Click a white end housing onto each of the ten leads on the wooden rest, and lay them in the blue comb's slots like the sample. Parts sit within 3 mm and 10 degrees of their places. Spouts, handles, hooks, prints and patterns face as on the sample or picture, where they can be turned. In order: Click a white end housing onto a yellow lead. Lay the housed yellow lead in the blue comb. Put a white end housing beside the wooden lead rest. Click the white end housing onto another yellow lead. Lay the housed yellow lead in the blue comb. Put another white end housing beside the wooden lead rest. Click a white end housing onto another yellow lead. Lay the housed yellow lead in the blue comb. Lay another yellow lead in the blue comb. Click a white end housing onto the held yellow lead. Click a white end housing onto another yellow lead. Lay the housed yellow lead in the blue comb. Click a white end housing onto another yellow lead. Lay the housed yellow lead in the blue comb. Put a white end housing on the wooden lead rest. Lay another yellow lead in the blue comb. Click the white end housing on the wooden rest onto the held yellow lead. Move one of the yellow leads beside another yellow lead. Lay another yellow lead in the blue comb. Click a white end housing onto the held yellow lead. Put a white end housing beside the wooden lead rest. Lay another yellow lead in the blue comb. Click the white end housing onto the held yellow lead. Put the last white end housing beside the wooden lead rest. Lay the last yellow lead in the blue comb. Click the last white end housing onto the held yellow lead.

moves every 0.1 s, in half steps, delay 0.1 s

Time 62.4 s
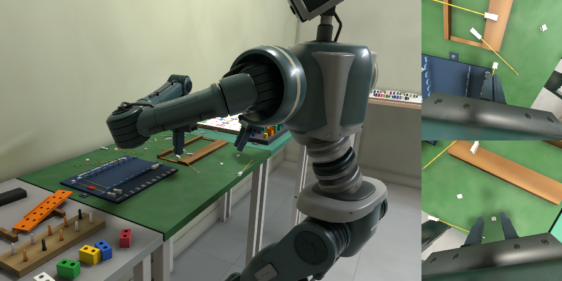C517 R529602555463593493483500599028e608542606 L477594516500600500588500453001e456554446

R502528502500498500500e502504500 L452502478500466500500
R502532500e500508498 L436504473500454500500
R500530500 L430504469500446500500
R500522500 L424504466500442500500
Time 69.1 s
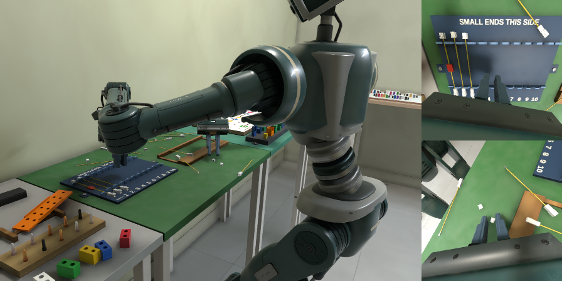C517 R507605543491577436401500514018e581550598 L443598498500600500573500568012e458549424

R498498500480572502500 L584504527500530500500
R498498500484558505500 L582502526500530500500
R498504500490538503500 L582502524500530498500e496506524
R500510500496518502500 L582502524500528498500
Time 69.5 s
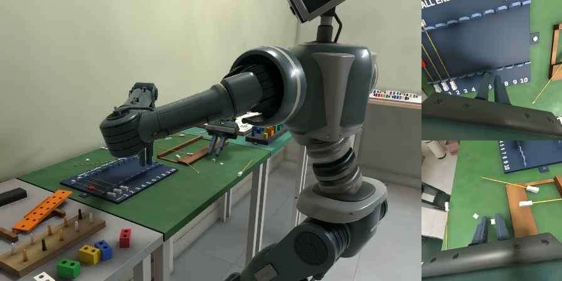C517 R507605543466570437412500548018e595553601 L460598503500600500586500550012e458552428

R500518500 L580502526500528500500
R500522500 L582502526500530500500
R500516500500500500500 L582502526500530498500
R500508500500500500483 L582502526500528498528
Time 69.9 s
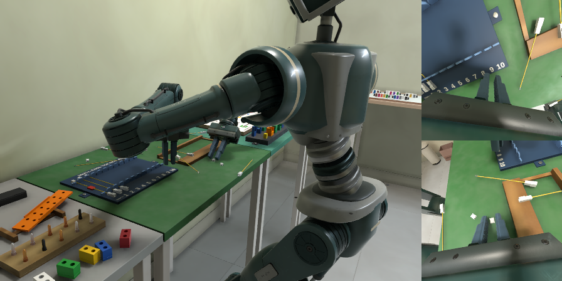C517 R507608543465570437413500549018e596555601 L476599508500600500594500533012e457556437

L582502524500528500500
R500502500500500500500 L584502527500530500500
L582500526500530498500e501504564
L582502526500530498500e501494570
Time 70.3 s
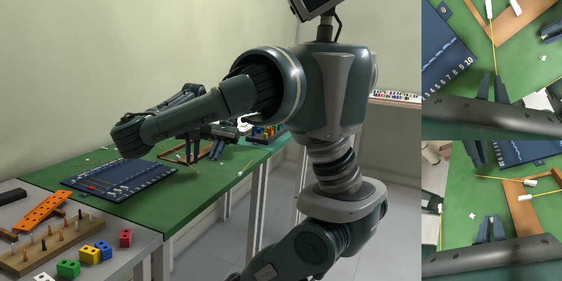C517 R507608543464569437413500549009e596555601 L495599515500600500600500510022e458560450

L582502524500530500500e500486574
R500496500 L582502524500530500500e506492577
R500474500 L580502524500528500500e516502577
R500450500 L582502524500528498500e522498580
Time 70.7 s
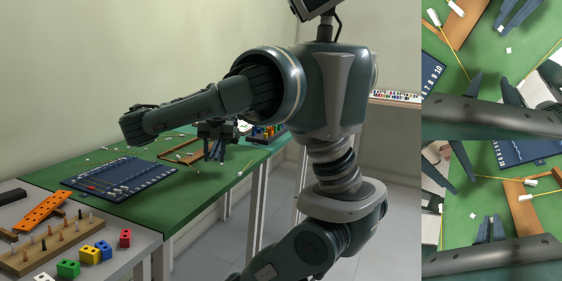C517 R507606543465569437413500549009e596554601 L510600519499600500600501491040e460558466

R504436504 L582502524500530498500e524488582
R511436511 L580502526500530500500e530492583
R528454528 L572502524500526500500
R548472548 L565502519500522498500
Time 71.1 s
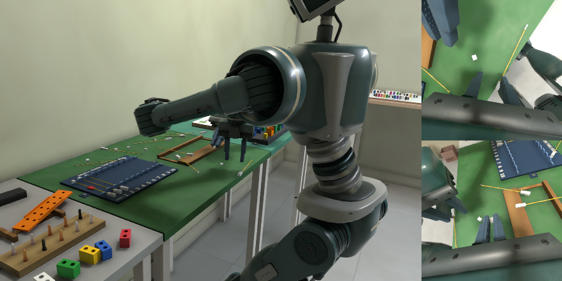C517 R511594547464569437413500550009e600548604 L529600525499600500595500469040e466557483

R567480569 L545500513500516498500
R580484582 L525500508500510500500
R578486578 L510500503
R567488567e575478496
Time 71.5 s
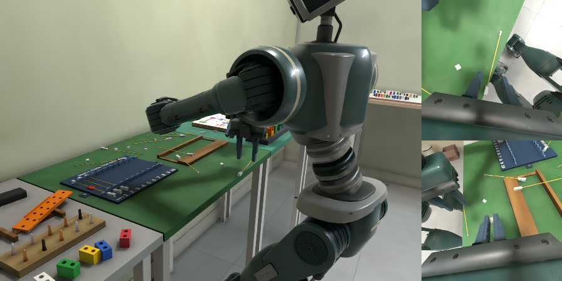C517 R525591561464569437413500550009e619545605 L534600527499600499593500463040e471558489

R545492544
R522496526
R507500509
hold
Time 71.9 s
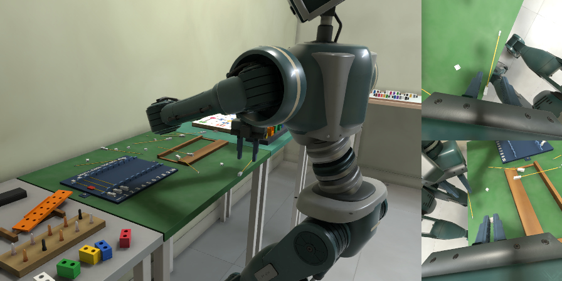C517 R531589568465569437413500549009e625542604 L534600527500600500593500463040e471558489

hold
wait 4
L502502506
L505502514500500500472
L511510535
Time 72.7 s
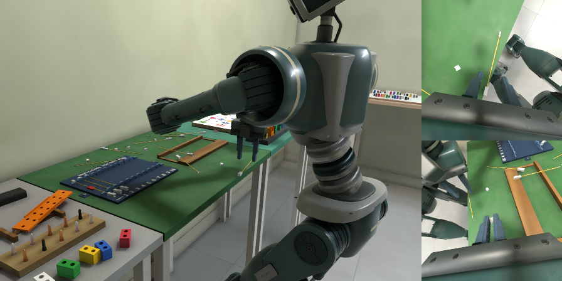C517 R531589568465569437413500549009e625542604 L534601529500600499593500463035e471558490

R500502500 L516518551
L520528556
L518534552500498500500
L512532533
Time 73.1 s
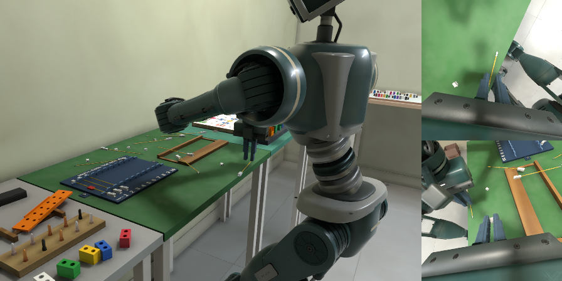C517 R531590568465569437413500549009e625542604 L538606539500600499593500463012e477560496

L505524516
L500512504
L500506502500500500488
hold
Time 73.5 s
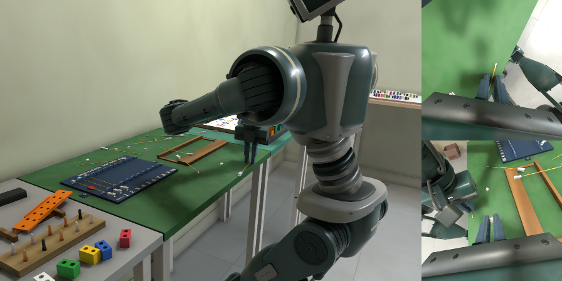C517 R531589567465569437413500549009e625542604 L538609541499600499593500464008e479560497

hold
hold
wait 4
L502500498
L502482498
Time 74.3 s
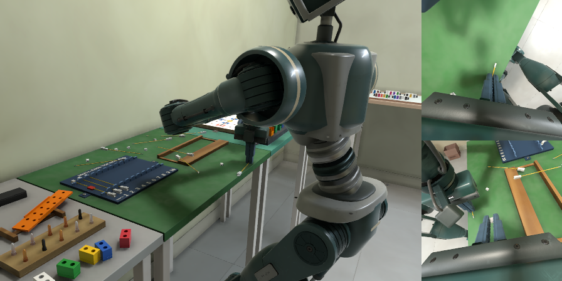C517 R531590567465569437413500549009e625542604 L538609541499600499593500464001e479560497

L502460498
L498442498
L490440495500502500500e483452509
R498500500 L469458488e467444491
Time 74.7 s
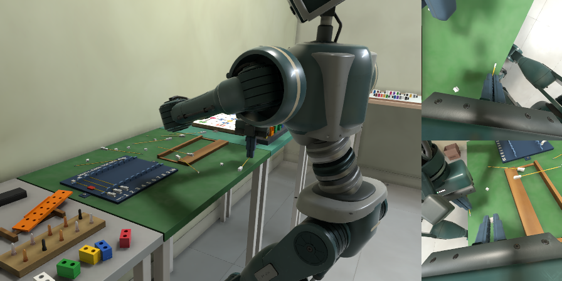C517 R531590568465569437413500549009e625542604 L537598541500600499593500463001e477555499

R494500496 L446478478500502500500
R481502485 L420492466500504500500
R466504469 L401496458500506500500
R444506452 L391498456500506500500
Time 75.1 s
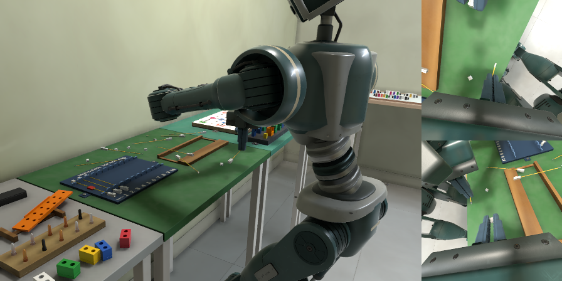C517 R529590565465569437413500549009e621543604 L525595535500600499592500461001e465549486

R425508438 L393498456500506500500
R413508429 L391498456500508500500
R409508425e396510494 L389498453500508500500
R409508425 L391498454500506500500
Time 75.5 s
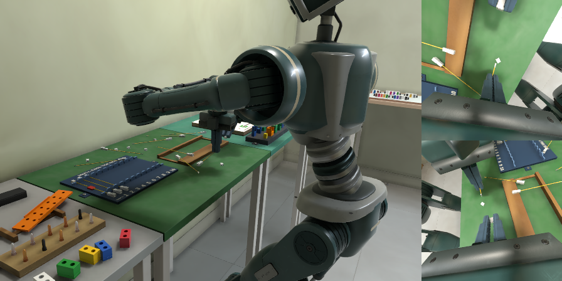C517 R513591552465569437413501549009e602547604 L502594526500600500590500456001e455546464

R411508425 L391498456500506502500
R413506427 L395496458500506502500
R415506429 L401498460500506500500
R429506438 L422498472
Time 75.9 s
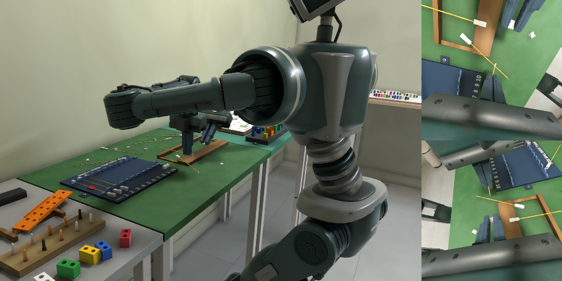C517 R491593534465569437413500549009e580549598 L477594515500600500588500452001e453542444

R444506448 L447500488500504502500
R463502459 L479500508500502502500e498490502
R478500470 L503500518
R489500483 L509500517
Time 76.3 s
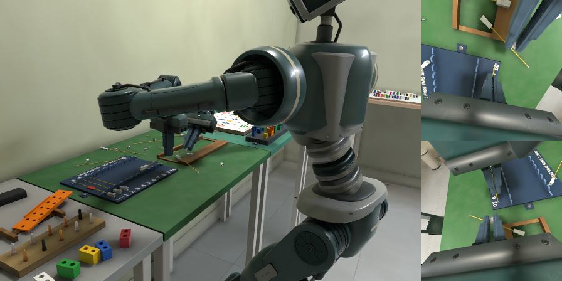C517 R483594525465570437413500549009e569549592 L470594514500600500587500451001e453541442

hold
R498500498
R500500500
hold
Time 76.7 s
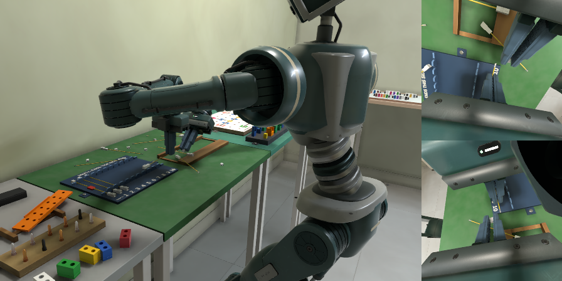C517 R482594524464569437413500549009e568549592 L471594516500600500587500451001e453541443

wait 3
L504500498
L508498497
L517498491
L523498490
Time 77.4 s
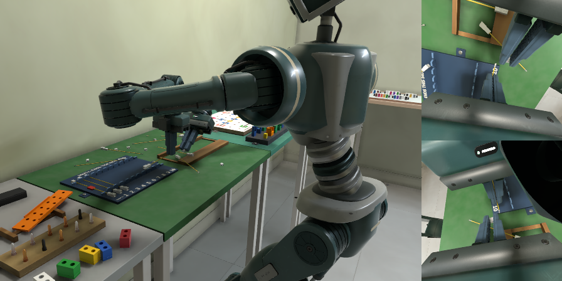C517 R482594524464569437413500549009e569549592 L473593515500600500587500451001e453541443

L523500494
L516500501
L512500507
L507500509
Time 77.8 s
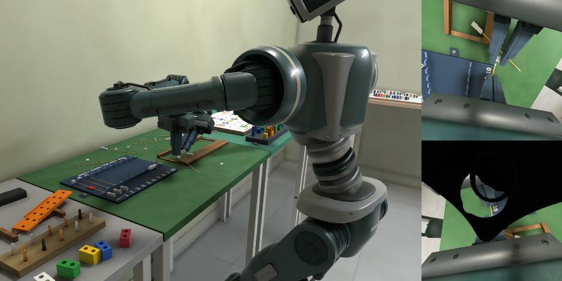C517 R482594524464569437413500549009e569549592 L476593515500600500587501451001e453541444

hold
L502500504
hold
hold
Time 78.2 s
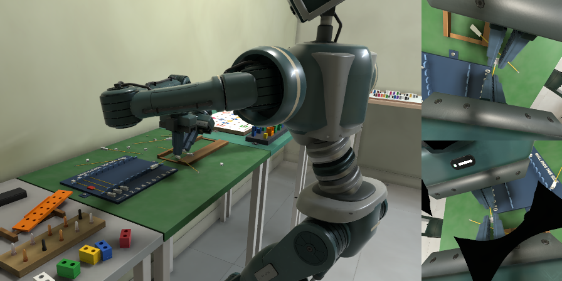C517 R482594524465570437413500549009e569549592 L477593516500600500587500451001e453542445

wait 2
L502500502
R500500498 L504500506
R498500496 L505498510
R498500494 L505498510500500498500
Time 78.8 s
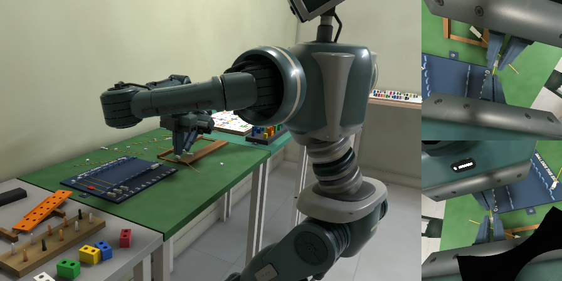C517 R482594524465570438413500549009e568549592 L478593517500600500587500451001e453542446

R497498492498500502500 L507498511502500498500
R497498488 L507498511504500498500
R495498486
hold
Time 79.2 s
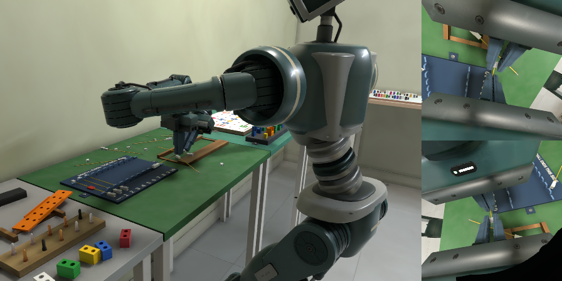C517 R482594524464570438413500550009e569549592 L478594517500600499587500451001e453542447

hold
R497498488 L505498508
R497498492 L504498506
R498498496498498502500 L502498502502502498500
R500500498 L500500498
R500502502500500500500 L498500498500500500500
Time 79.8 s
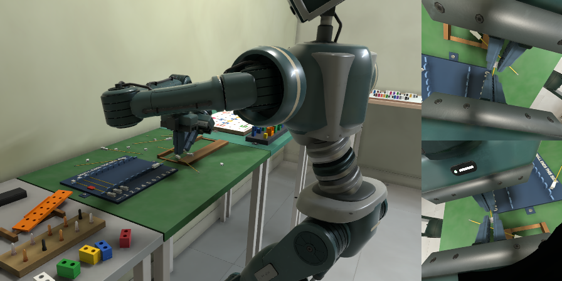C517 R482594524465570438413500549009e569549592 L478593517500600499587500451001e453542447

L496500496
L498500498
R502500502
hold
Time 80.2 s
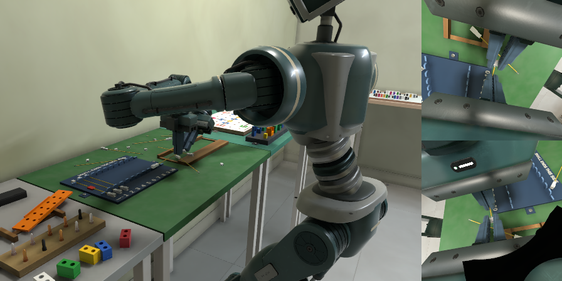C517 R482594525465570438413500549009e569549592 L477593516500600500587500451001e453542446

hold
hold
L498500498
L496500494
L497500492
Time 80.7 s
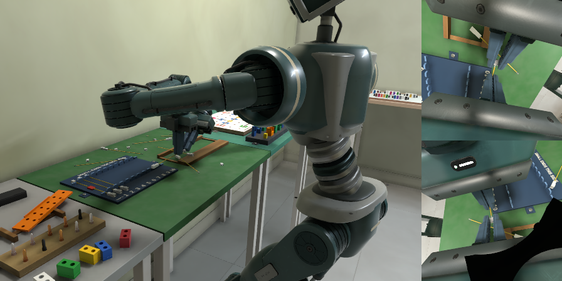C517 R482594525465570438413500549009e569549592 L477593516500600500587500451001e453542445

L496500494
hold
hold
hold
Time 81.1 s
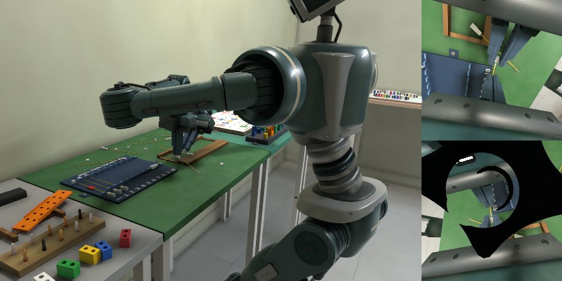C517 R482594525465570438413500549009e569549592 L477593515500600500587500451001e453542444

L502500502
L504500506
L504500506
L502500504
L502500502
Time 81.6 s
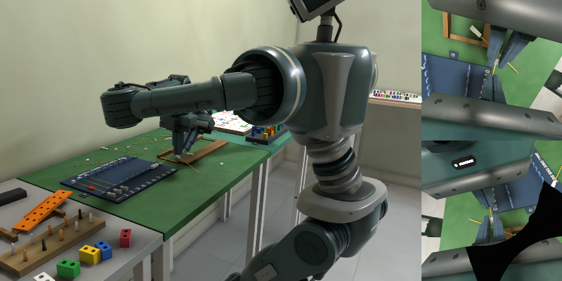C517 R482594525465570438413500549009e569549592 L477593516500600500587500451001e453542446

hold
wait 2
L500500502
L502500504
R498500498 L505500508
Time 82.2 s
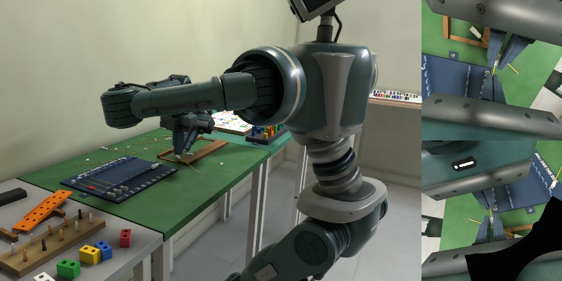C517 R482594525465570438413500549009e569549592 L478593517500600500587500451001e453542446

R498500496 L507500511
R497500492498500500500 L505500510502500500500
R495498488 L507498513504500498500
R495496484 L509498513
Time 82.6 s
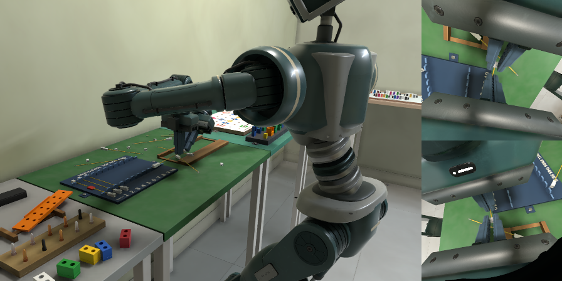C517 R482594525465570438413500550009e569549592 L478594518499600499587500452001e453542448

L509496513
R495496484496500504500
hold
R495498486 L507498511
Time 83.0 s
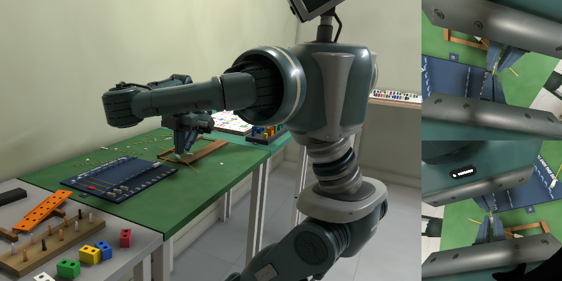C517 R482594525464570438413500550009e569549592 L478593518499600499588500452001e453542448

R497498490 L506498506
R498500494498498502500 L502500502504502498500
R500500498 L500500498502502498500
R502502502500500500500 L498502498500502500500
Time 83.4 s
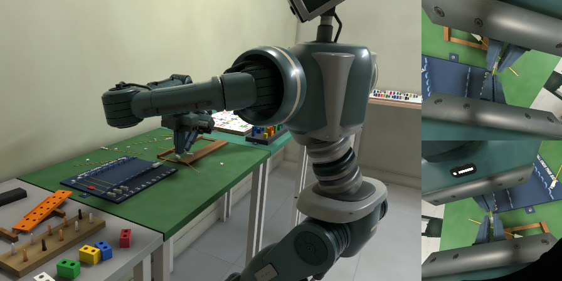C517 R482594525465569437413500549009e569549592 L478593517500600499587500451001e453542448

R502502504 L498502498
hold
L498500496
hold
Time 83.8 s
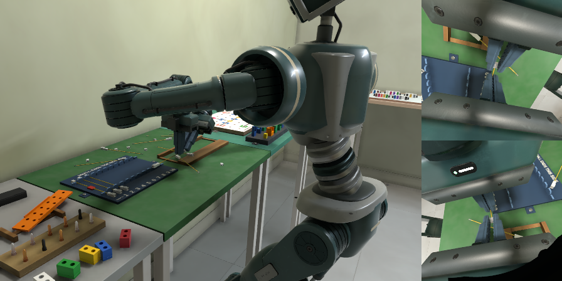C517 R482594525464569437413500549009e569549592 L478594517499600500587500450001e453542447

hold
R502500504502500498510
hold
hold
hold
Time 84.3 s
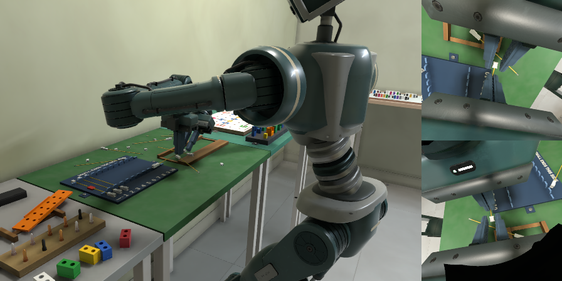C517 R482594525465570438413500549019e569549592 L478594517499600499587500451001e453542447

R502500504
R503500508
R509500517 L496500500500498500500
R516500525500502500500 L492500497500494500500
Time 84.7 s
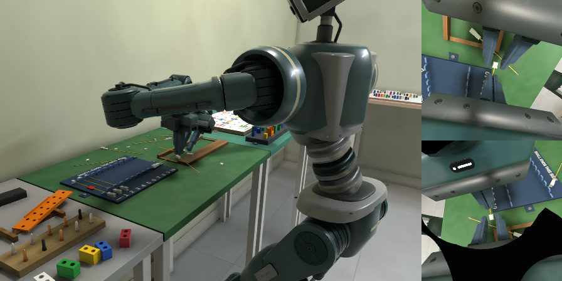C517 R483594526465570438413500549019e570549593 L478594517499600499587500451001e453542447

R516502529504514498500 L481502492500484500500
R510504521511530493500e515460519 L463502485500470500500
R503504508513544489500 L447504480500458500500
R500506500515552485500e484454501 L442504477500454500500
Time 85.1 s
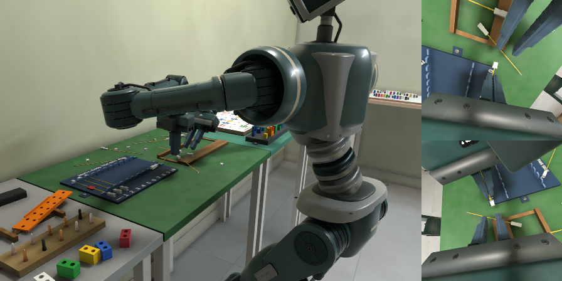C517 R486595531457575450424500565019e573542596 L470594514500600499595500469001e453542442

R498506498515558483500e477492488 L440504477500452500500
R496506498514566479500e468516477 L434504475500448500500
R494506498512574475521 L426504472500444500500
R492506497510580473500 L422504470500440502500
